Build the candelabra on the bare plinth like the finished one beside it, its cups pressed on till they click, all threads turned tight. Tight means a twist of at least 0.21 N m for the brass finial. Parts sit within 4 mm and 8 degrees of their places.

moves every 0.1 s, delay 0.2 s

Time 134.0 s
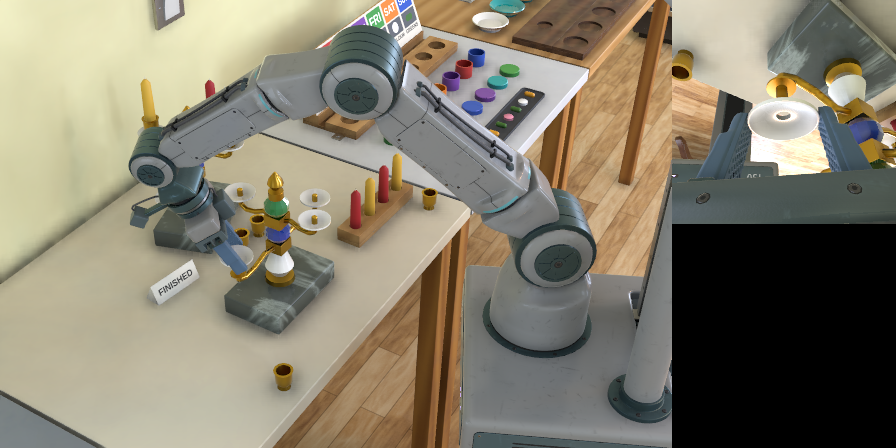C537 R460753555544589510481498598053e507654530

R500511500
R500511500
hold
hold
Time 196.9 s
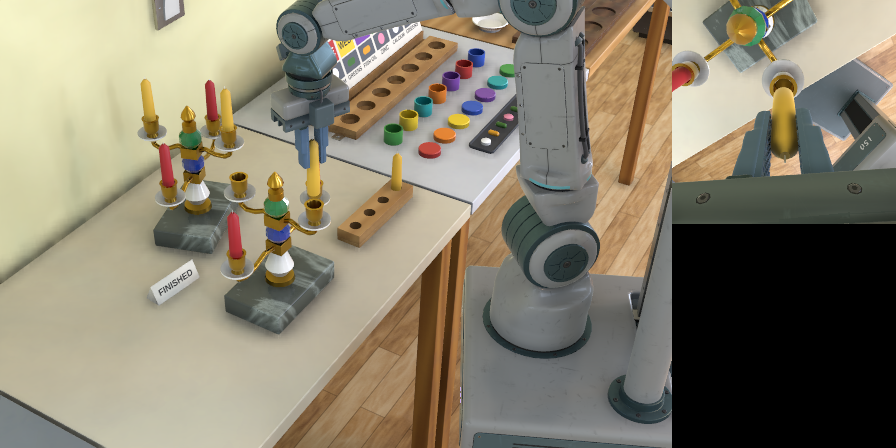C537 R489714570500600501586499551018e563626533

R500505501
R501511501
R500514501
R500513500
R500513500
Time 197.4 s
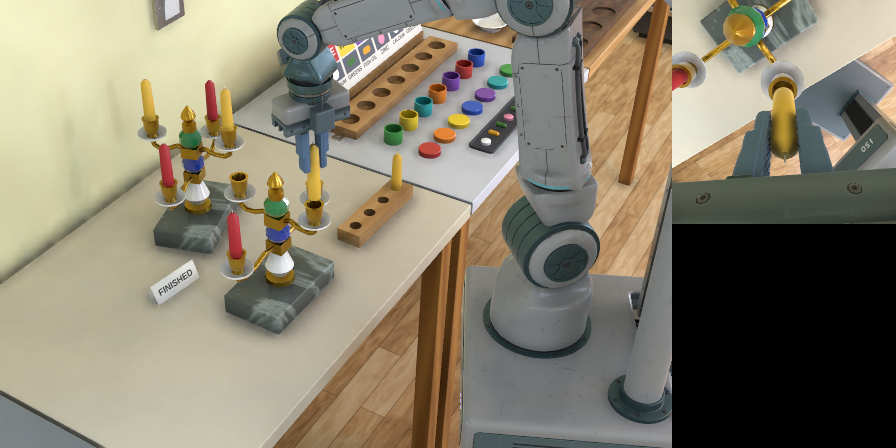C537 R489719570501600501586499551018e562626533

R500513500
R500512500
R500511500
hold
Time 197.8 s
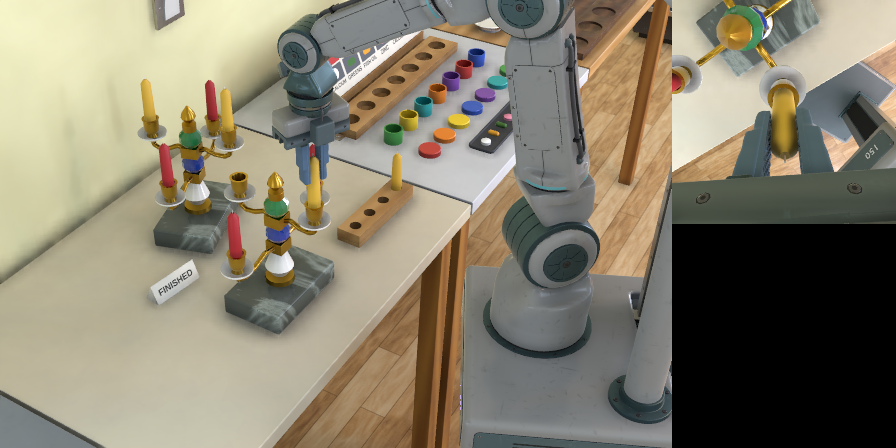C537 R489723570500600501586499551018e559627532

R500502500
hold
hold
R500500500500500500517
hold
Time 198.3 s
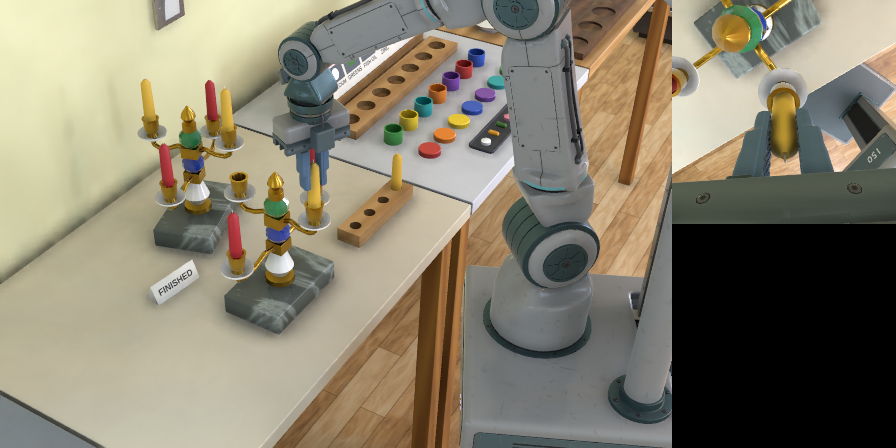C537 R489725570500600501586499551018e558627532

hold
hold
hold
hold
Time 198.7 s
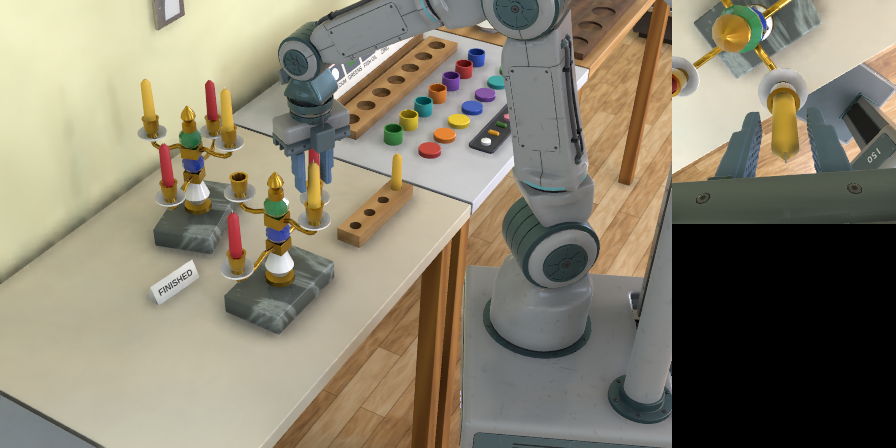C537 R489725570500600501586499551035e558627532

hold
hold
R500493500
R499486502
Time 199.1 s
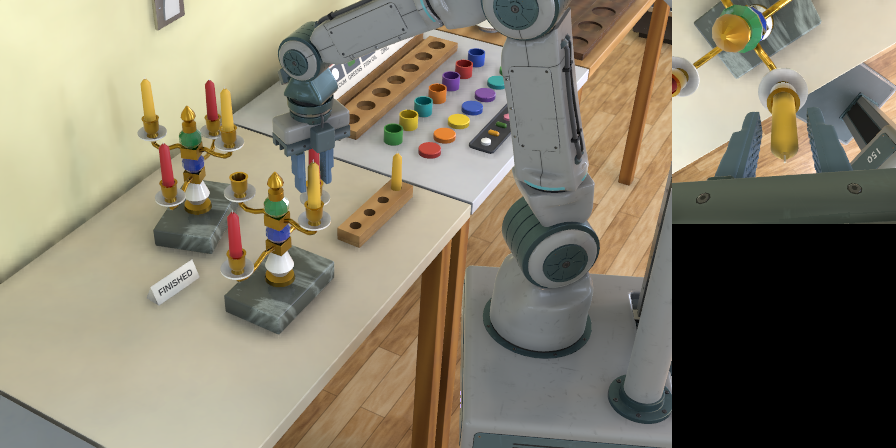C537 R489725570500600501586499551035e558627532

R498481511
R496481522500500500506
R495484537e482503500
R497488549
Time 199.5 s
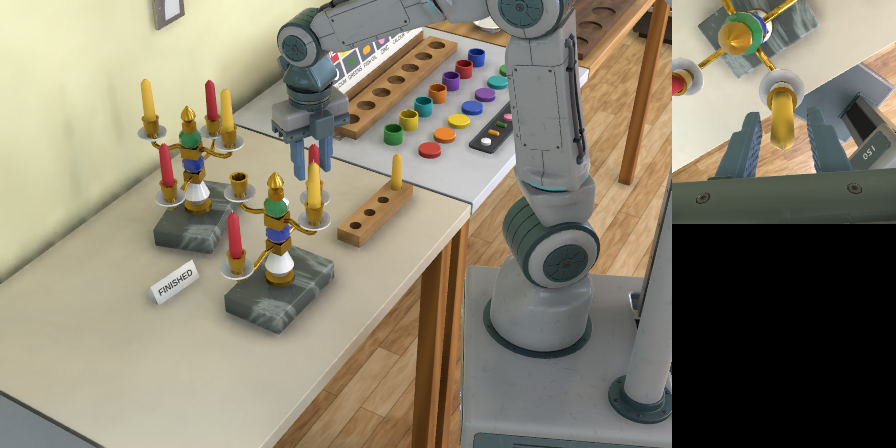C537 R488717576500600501586500551041e559627533

R501494554
R506500556
R512506554
R517510552
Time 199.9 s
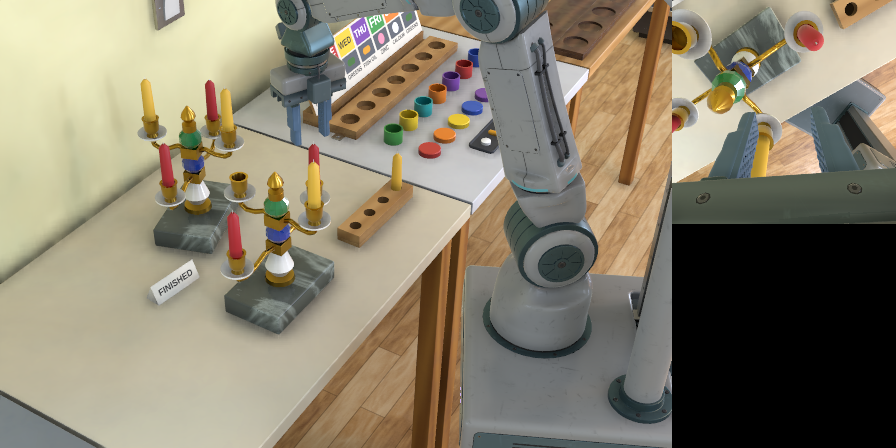C537 R489716598500600501586499551041e547629535

R522514548
R525518546
R528522542500500501500
R529526540
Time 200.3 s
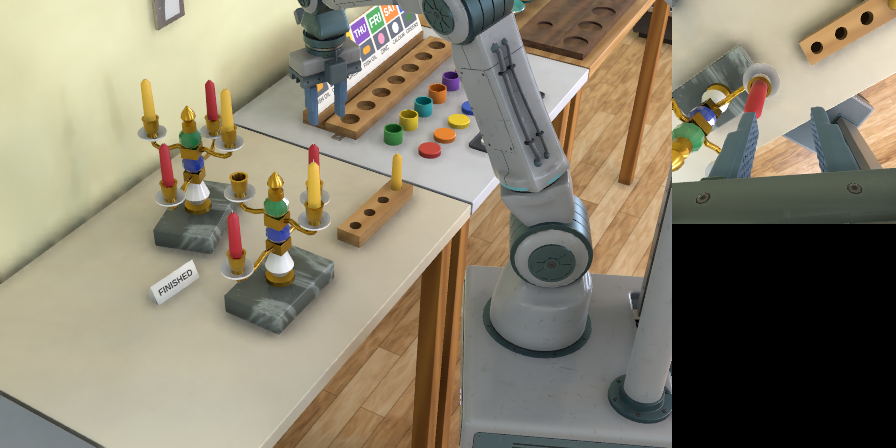C537 R497721616500600501586499551041e539633544

R531529536
R531531534
R530533532
R530534531
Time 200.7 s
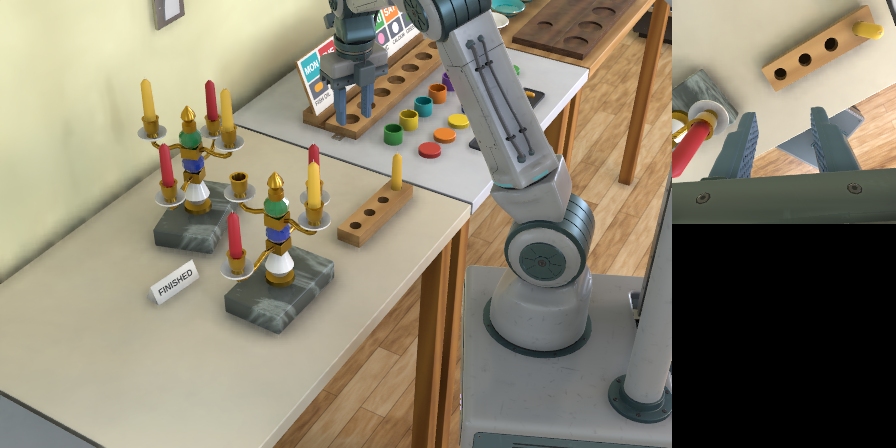C537 R509733631500600500586500551041e535638554

R529536531e489518531
R527537530
R524538529
R521536527
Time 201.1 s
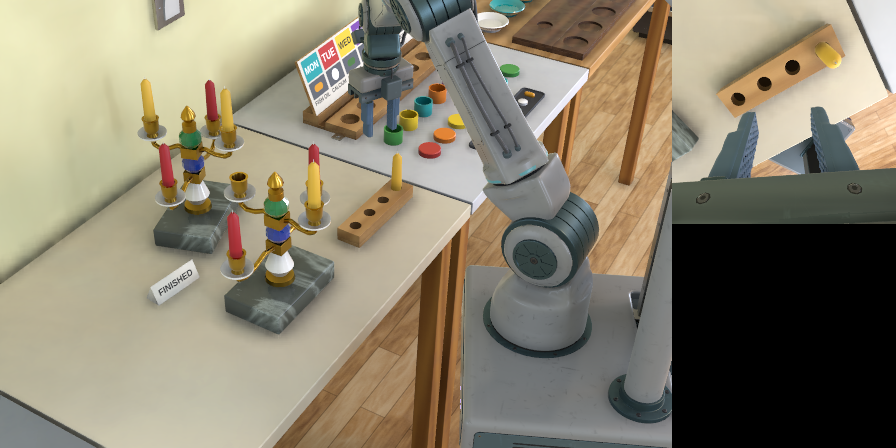C537 R521747644500600501586500551041e531645567

R516528521
R509519514
R504509506
hold
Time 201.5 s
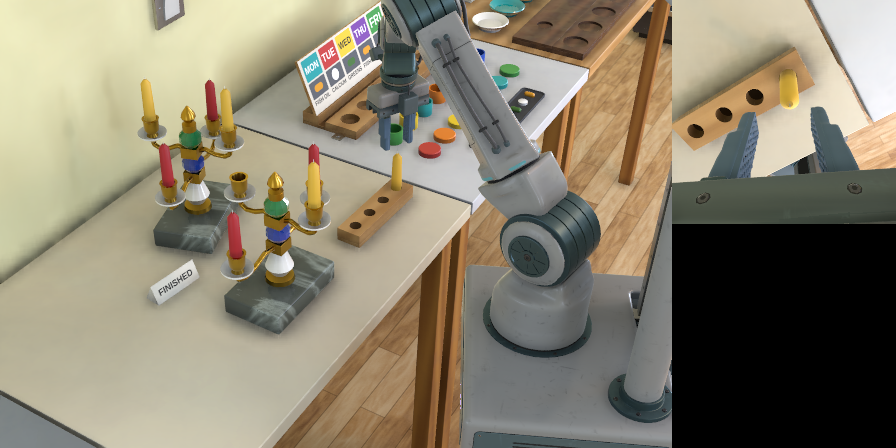C537 R528759653500600501586500551041e530653579

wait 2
R500500500
R500501500
R500506500
R500514500
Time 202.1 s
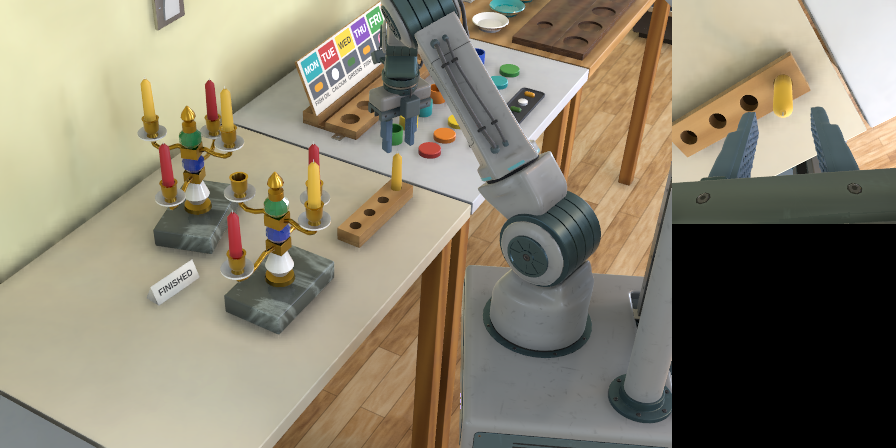C537 R528760654500600501586500551041e530653579

R500525501
R500531500
R499527500
R500516500
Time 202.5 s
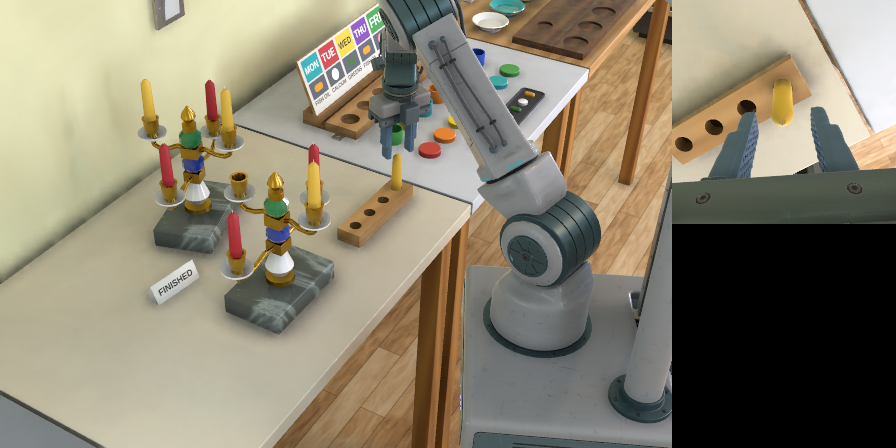C537 R528767654500600501586500551041e528657583

R500509500
R500506500
hold
R500501500
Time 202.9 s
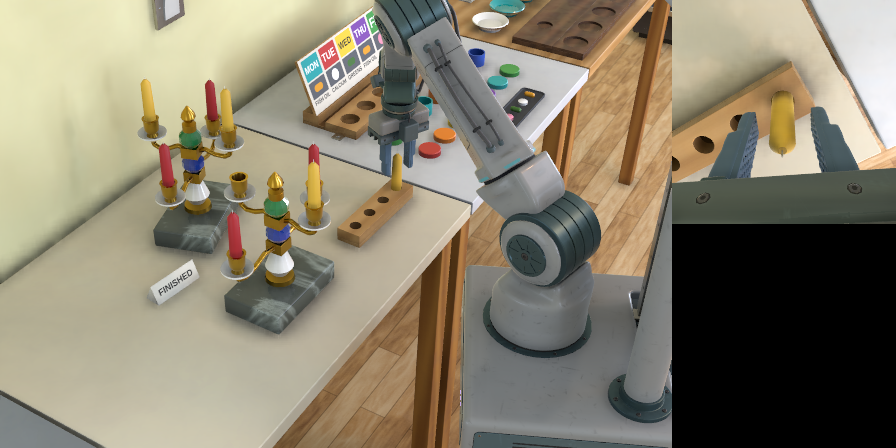C537 R528774654500600501586500551041e527660585

R500500499500500500473
hold
hold
hold
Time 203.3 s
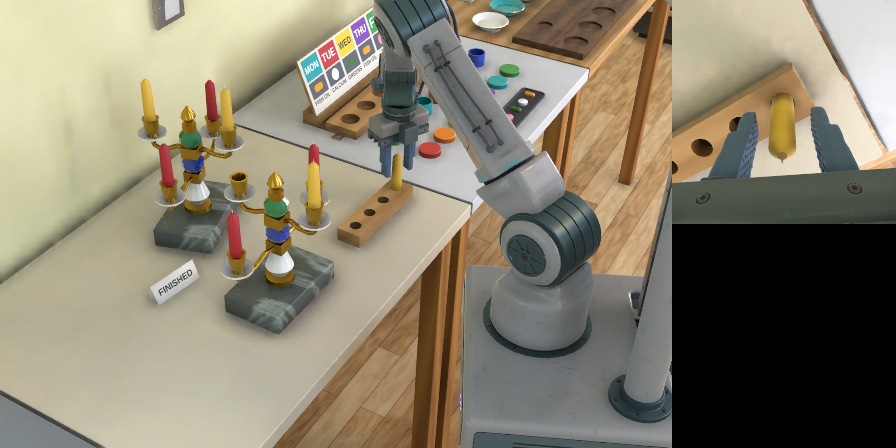C537 R528775654500600501586500551018e527660585

hold
R500500500500500500495
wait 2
R500492500
R499483500
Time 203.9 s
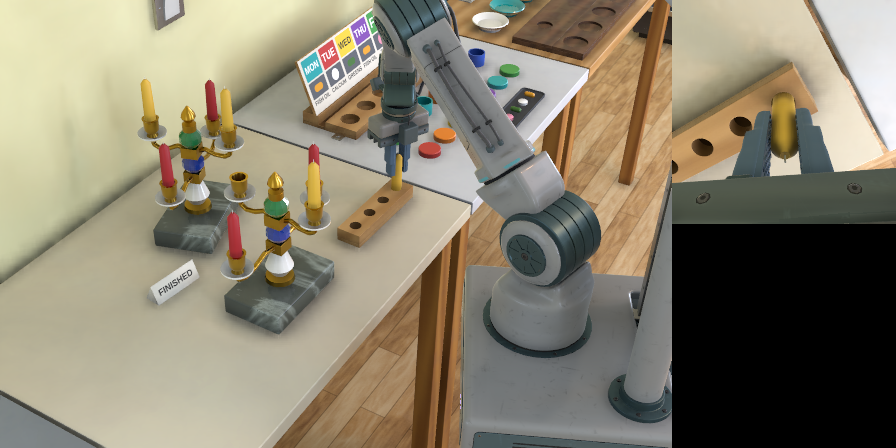C537 R528775654500600501586500551018e527660585

R495473496
R490468490
R480465482
R471465476e494482467
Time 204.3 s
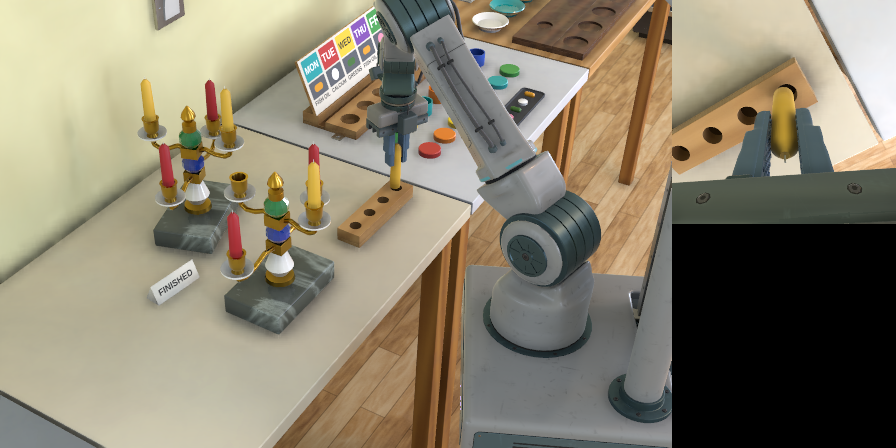C537 R526765652500600501586500551018e528655580

R466466472
R465468471
R465468471
R464468471
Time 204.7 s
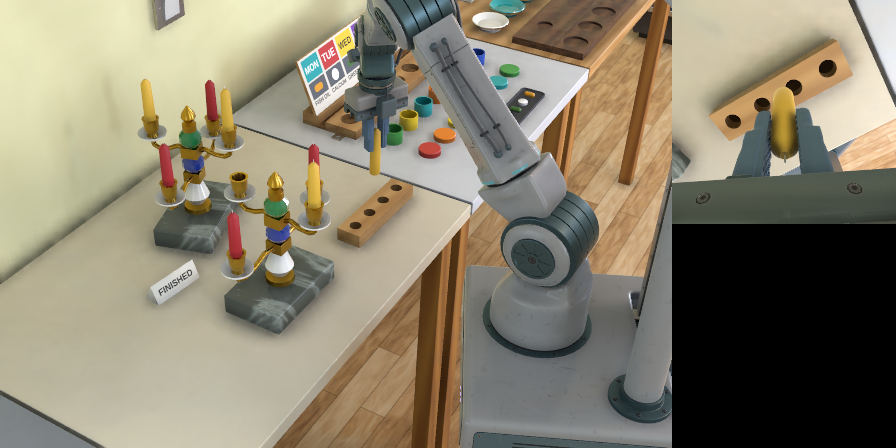C537 R513751641500600501586500551018e527647566

R463469471
R464469471
R464469471
R464470471
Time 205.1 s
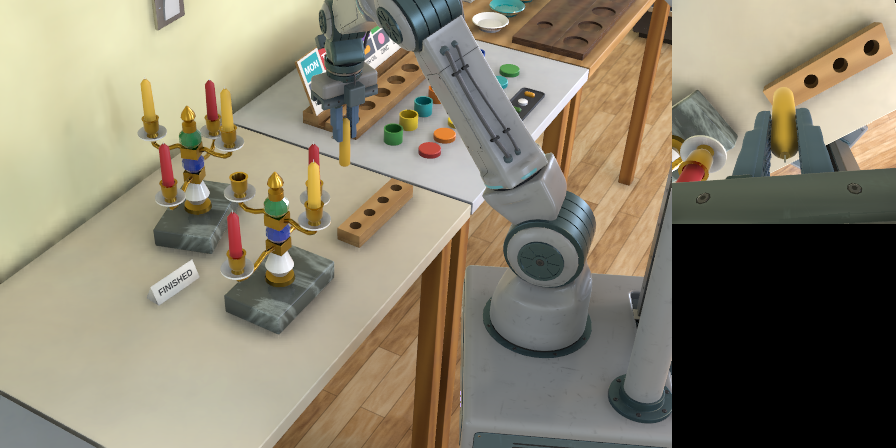C537 R498738629500600501586500551018e527642554

R463471471
R462471471
R463472470
R463474468
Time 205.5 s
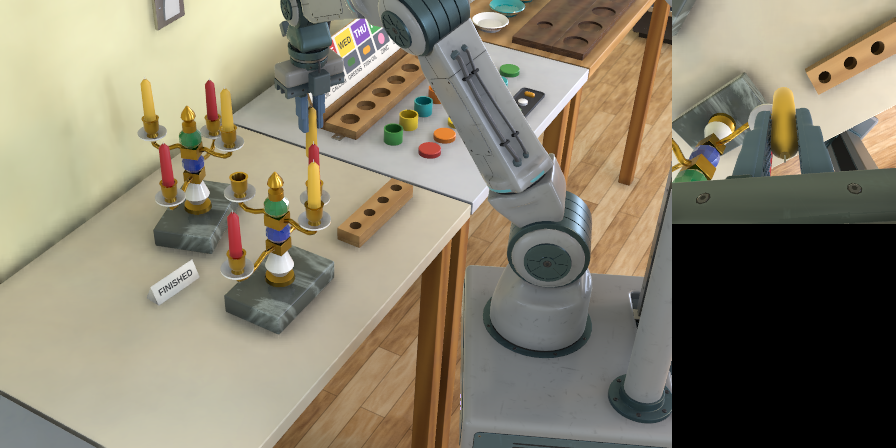C537 R481725616500600501586500551018e528639546

R463476466e493502483
R463479465
R464485463
R468492463
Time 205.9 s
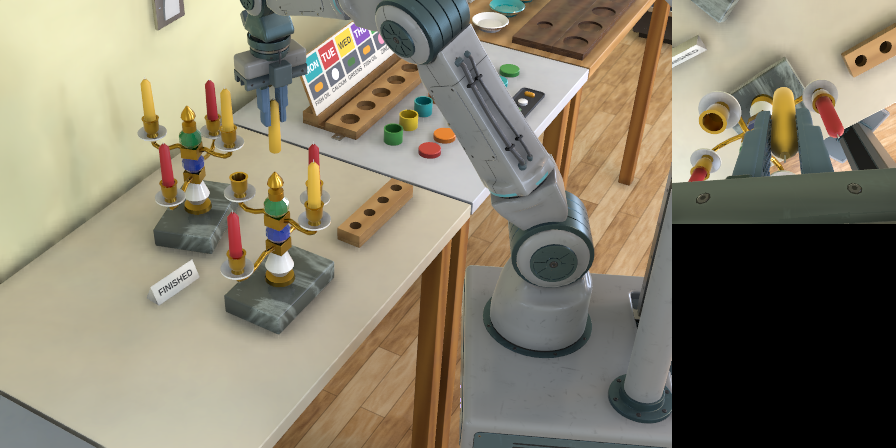C537 R466715601500600501586500551018e526639539

R476498469
R485501479
R494502490
hold
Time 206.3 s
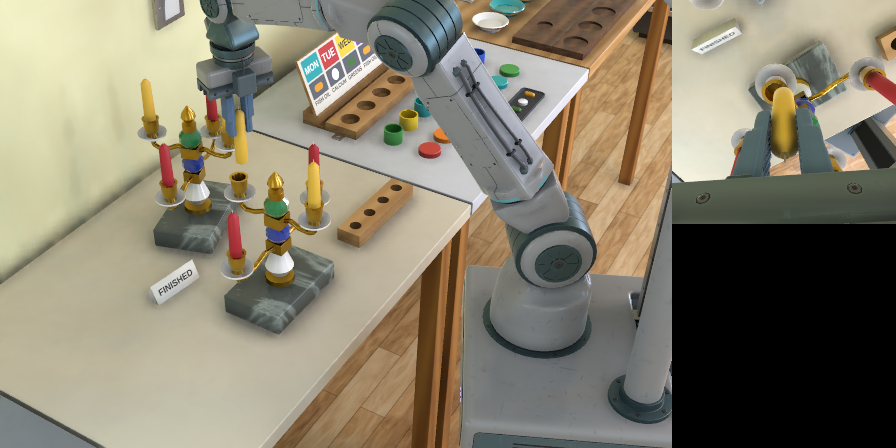C537 R458714590500600500586500551018e524640534

hold
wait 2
R500506501
R500511501501500499500
R500514500
